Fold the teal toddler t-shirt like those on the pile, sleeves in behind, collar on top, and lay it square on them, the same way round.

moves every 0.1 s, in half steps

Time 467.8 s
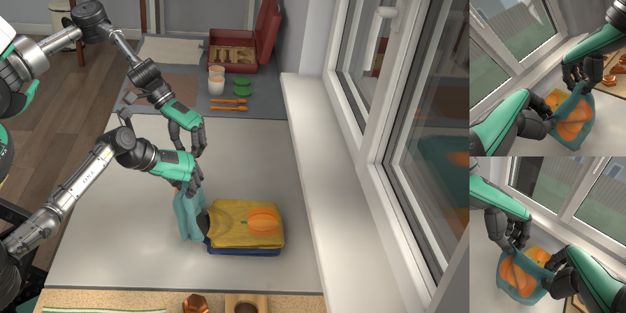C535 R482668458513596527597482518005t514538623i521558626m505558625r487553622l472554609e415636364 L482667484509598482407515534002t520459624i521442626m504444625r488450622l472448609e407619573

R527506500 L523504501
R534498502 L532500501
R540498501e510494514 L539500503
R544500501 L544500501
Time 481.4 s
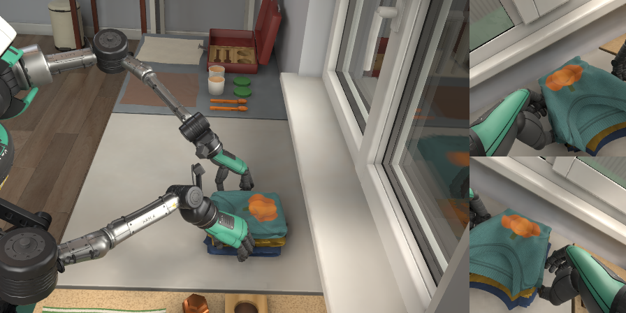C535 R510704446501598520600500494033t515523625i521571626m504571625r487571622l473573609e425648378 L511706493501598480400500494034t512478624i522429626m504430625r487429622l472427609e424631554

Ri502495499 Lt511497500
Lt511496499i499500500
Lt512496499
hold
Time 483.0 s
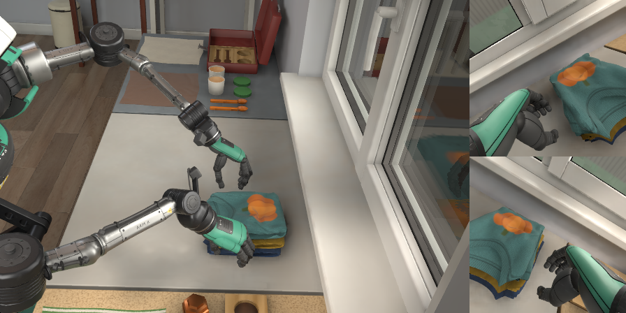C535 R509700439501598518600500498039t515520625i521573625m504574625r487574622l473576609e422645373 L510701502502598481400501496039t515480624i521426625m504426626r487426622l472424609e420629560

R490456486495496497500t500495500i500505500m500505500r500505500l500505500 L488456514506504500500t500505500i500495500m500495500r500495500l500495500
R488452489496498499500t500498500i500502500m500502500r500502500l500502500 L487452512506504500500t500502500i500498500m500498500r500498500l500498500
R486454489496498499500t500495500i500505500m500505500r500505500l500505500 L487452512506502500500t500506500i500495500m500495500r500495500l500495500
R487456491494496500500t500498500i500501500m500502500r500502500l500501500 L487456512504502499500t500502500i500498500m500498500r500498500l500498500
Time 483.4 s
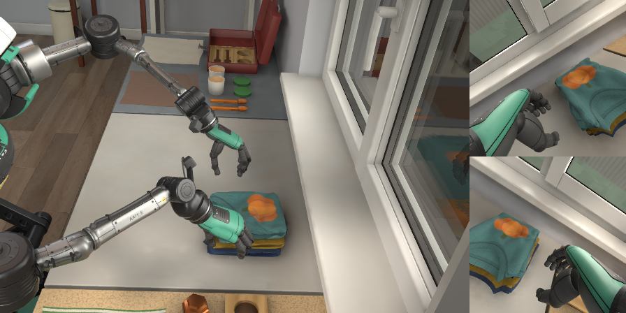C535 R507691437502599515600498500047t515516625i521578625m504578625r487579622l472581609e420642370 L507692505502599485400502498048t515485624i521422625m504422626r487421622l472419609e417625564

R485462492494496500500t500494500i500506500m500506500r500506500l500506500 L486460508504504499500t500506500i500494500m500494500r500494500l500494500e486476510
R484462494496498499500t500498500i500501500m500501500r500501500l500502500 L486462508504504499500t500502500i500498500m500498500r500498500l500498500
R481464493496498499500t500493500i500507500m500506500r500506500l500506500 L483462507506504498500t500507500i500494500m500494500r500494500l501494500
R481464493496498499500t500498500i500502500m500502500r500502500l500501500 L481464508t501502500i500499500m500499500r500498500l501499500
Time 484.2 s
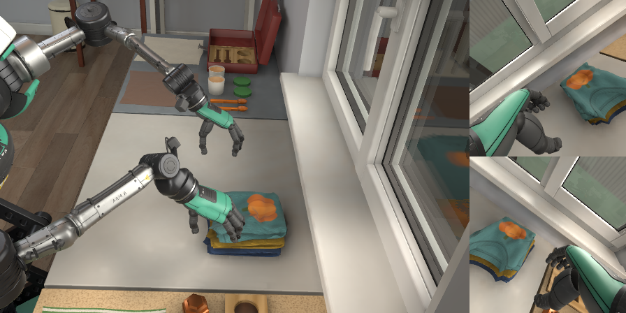C535 R499677434503600509600497503068t515505625i521589625m504589625r487589622l472591609e417635365 L500678508504600491400504502069t515495624i521411626m504412626r487411622l473410609e411619569

R475466493496498499500t500492500i500507500m500508500r500508500l500506498 L473464502504502499500t500507500i500493500m500493500r500493499l500493498
R475466495496498499500t500497500i500503500m500503500r500503500l500503499 L473466502504502501500t500503500i500498500m500497500r500498499l500497499
R475468495496500499500t500493500i500507500m500507500r500507500l500506497 L471466502506504500500t500507500i500493500m500492500r500493500l500494497
R473466493496500499500t500496500i500504500m500503500r500503500l500503499 L470468503t500503500i500497500m500497500r500497500l500497499e480480510
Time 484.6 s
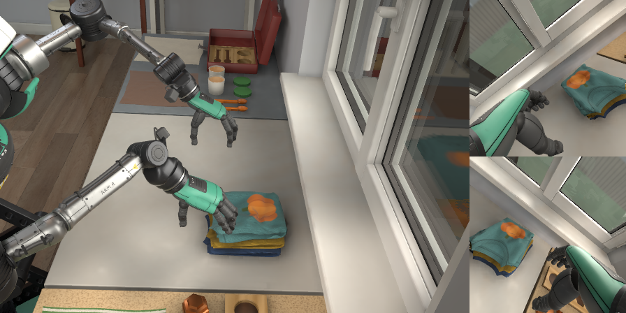C535 R494671432504600506600496504082t515499625i521595625m504595626r487596622l472595607e414633363 L495671509504600494400504504081t515501625i521405626m504405626r487405622l473406607e407616572

R471468494496498499500t500493500i500507500m500507500r500507500l500505497 L468466499504502499500t500507500i500493500m500493500r500493500l499493497
R471468494496498499500t501497500i500503500m500504500r500504500l500505498 L466466498506502498500t500503500i500497500m500497500r500497500l499496498
R471470494496498499500t501495499i500503500m500506500r500506500l500506497 L466468498506504498500t500507499i500496500m500493499r500493500l499494497
R470470497496498499500i500503500l500502499 L466468498t500503500i500497500m500497500r501497500l500497499
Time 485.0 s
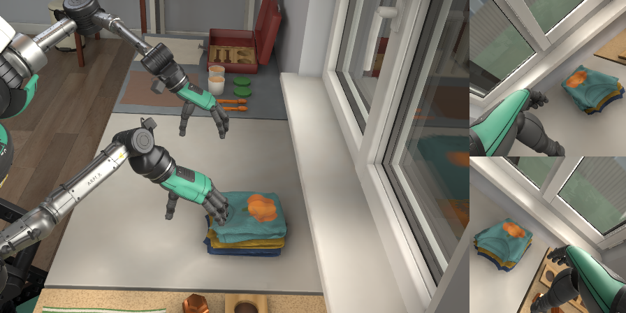C535 R488664431505600503600495505093t515493624i521601625m504601626r487602622l472602604e412631361 L488665509505600497400505506093t515507624i521400626m504399625r487398622l472399604e403613574

R468470497496498499500t500494499i500506499m500506500r500506500l500504498 L465468496504504501500t500506499i500494499m500493500r501494500l500495497
R468470497496498499500 L465470496504502501500t500504499
R479480498 L478480496
R491492498498500501500 L491492498r500499500
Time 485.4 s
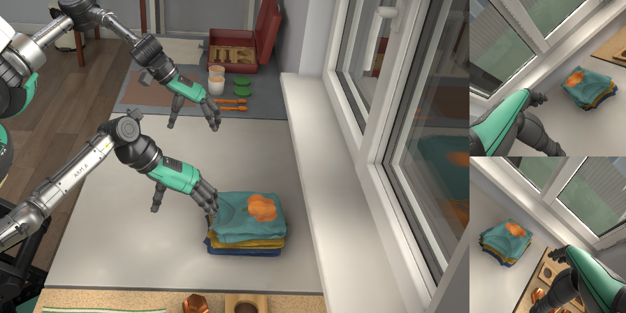C535 R483660431505600501600494506096t515488623i521605625m504606626r487607622l472604602e410629359 L483660508505600499400505507096t515512623i521396625m504394626r488394622l472396602e400611576

Ll500501501
Li500498499
R500500500 Ll500500501
hold
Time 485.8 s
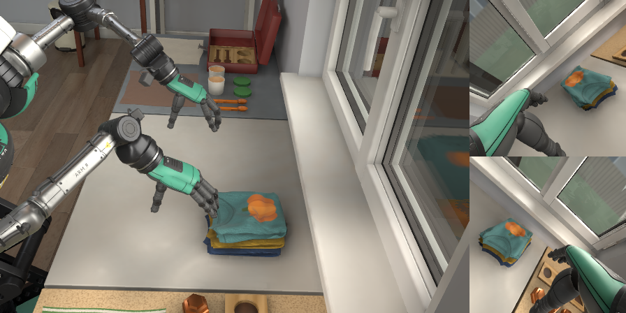C535 R484660431505600500600495506096t515488623i521605625m504606626r487607622l472605602e410629359 L483660508505600499400505507096t515512623i521398625m504394626r488393622l472397603e400611576

hold
hold
hold
hold
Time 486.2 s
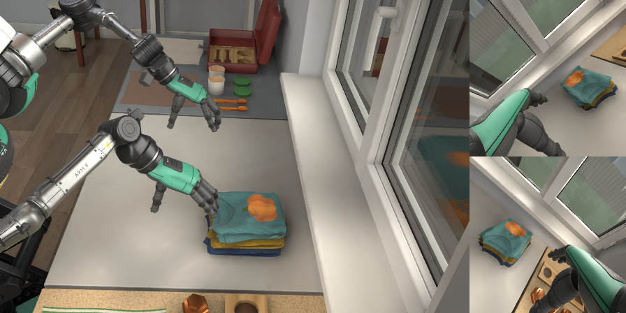C535 R484660431505600500600495506096t515488623i521605625m504606626r487607622l472605602e410629359 L483660508505600499400505507096t515512623i521398625m504394626r488393622l472397603e400611576

hold
hold
hold
hold
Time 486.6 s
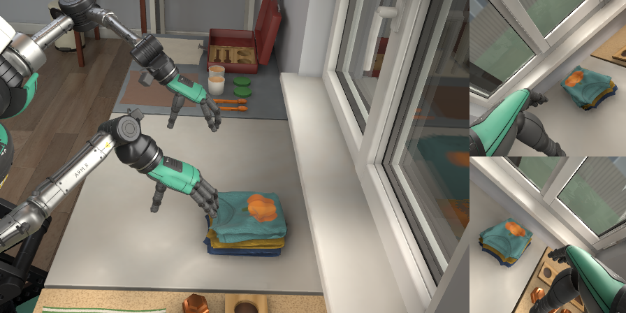C535 R483660431505600500600495506096t515488623i521605625m504606626r487607622l472605602e410629359 L483660508505600499400505507096t515512623i521398625m504394626r488393622l472397603e400611576

done
